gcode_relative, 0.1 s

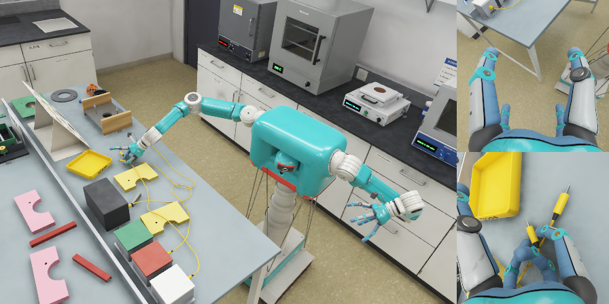R 588 -643 12, 58 -41 -70, -58 40 -71, 67, tips 0 -98 105, 15 0 123, 0 -17 79, -15 0 123. L 239 447 188, 51 -59 -62, -43 -80 40, 126, tips 0 73 123, 73 0 123, 0 -73 123, -73 0 123. Base. Camera 1316 645 1214, -61 -50 -61, -68 73 8

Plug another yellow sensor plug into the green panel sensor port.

T1 M100 (index) 1.2 0.0 -0.2
